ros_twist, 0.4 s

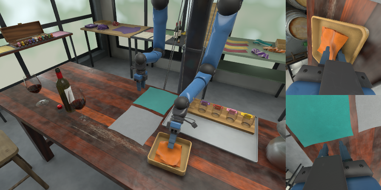R 368 -167 87, 0 0 -100, 100 0 0, 38. L 642 232 33, 65 16 -74, -72 -18 -67, 26. Base. Camera 1130 426 724, -64 -49 -59, -60 80 -1

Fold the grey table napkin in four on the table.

right_twist: {linear: {x: 0.000, y: 0.000, z: 0.000}, angular: {x: 0.00, y: 0.00, z: 0.00}}
right_gripper: {position: 0.038}
left_twist: {linear: {x: 0.002, y: 0.002, z: 0.003}, angular: {x: 0.00, y: 0.00, z: 0.00}}
left_gripper: {position: 0.026}
cmd_vel: {linear: {x: 0.000, y: 0.000}, angular: {z: 0.000}}
